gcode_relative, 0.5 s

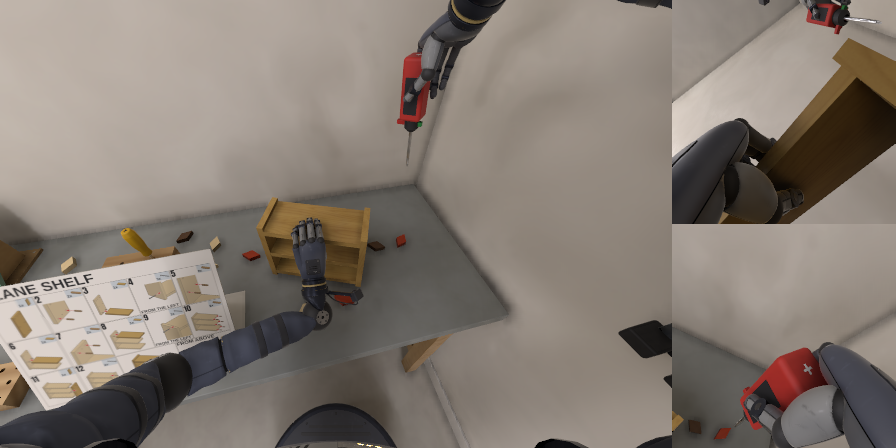R 620 -165 501, 0 1 -100, 100 4 0, 21, tips 46 33 118, 15 72 124, 4 65 123, -12 61 120, -28 68 109. L 559 56 205, 99 14 1, 1 1 -100, 11, tips 17 -30 125, 21 -55 125, 5 -56 125, -13 -55 122, -28 -55 109. Base. Head 0 47. Camera 131 -1 670, 68 0 -73, 0 -100 0

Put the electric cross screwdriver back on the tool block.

T1 G91 G1 X0.0 Y0.0 Z0.0 A0.0 B0.0 C0.0 S6.1
T2 G91 G1 X-0.1 Y0.4 Z-0.8 A0.0 B0.0 C0.0 S17.1
T2 M100 (thumb) -4.5 34.6 12.3
T2 M100 (index) 0.8 -13.2 4.5
T2 M100 (middle) -0.2 -9.3 2.9
T2 M100 (ring) -1.0 -11.1 3.2
T2 M100 (little) -0.1 -7.6 1.0
